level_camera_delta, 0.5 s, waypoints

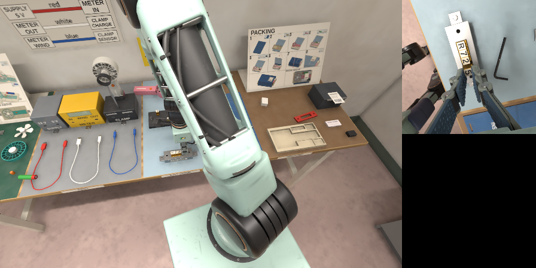R -68 692 395, 0 100 1, -17 -1 99, 13. Base. Camera 755, 0 83 56, 100 0 0

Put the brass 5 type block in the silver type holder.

R498511499501500500487 B500500500
